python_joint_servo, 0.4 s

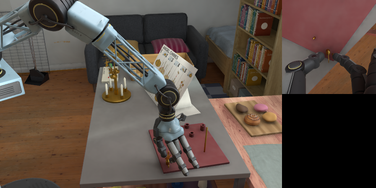R joints 66 60 21 81 -32 42 57, 529 -642 56, 0 -6 -100, 1 -100 6, 21, tips 0 -24 176, 30 119 162, 0 20 178, -30 125 157. Torso joints 588. Camera -62 -1254 798, 53 70 -48, 79 -61 -2
arm.servo_j([1.158, 1.055, 0.372, 1.412, -0.552, 0.729, 1.003])
arm.gripper.move(0.021)
arm.move_thumb(0.000, -0.024, 0.176)
arm.move_index(0.030, 0.119, 0.162)
arm.move_middle(0.000, 0.020, 0.178)
arm.move_ring(-0.030, 0.125, 0.157)
torso.move(0.588)

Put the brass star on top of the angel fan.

arm.servo_j([1.156, 1.058, 0.369, 1.413, -0.553, 0.723, 1.004])
arm.gripper.move(0.003)
arm.move_thumb(0.000, -0.015, 0.176)
arm.move_index(0.030, 0.124, 0.156)
arm.move_middle(0.000, 0.010, 0.179)
arm.move_ring(-0.030, 0.124, 0.157)
